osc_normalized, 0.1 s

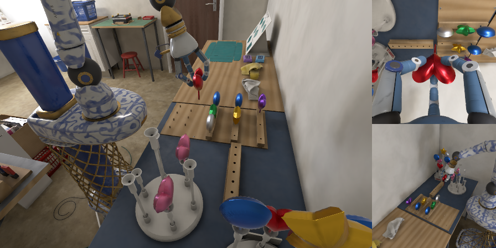R 470 36 310, 33 -1 -94, 49 86 17, 36, tips 0 -26 146, 21 12 146, -25 14 147. Base. Camera 601 -533 600, -23 73 -64, 97 24 -7

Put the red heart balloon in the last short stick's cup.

[-0.108, -0.100, 0.025, -0.009, -0.003, -0.005, 0.70, 0.000, 0.000, 0.000, 0.000, 0.000, 0.000, 0.000, 0.000, 0.000, 0.000, 0.000, 0.000]
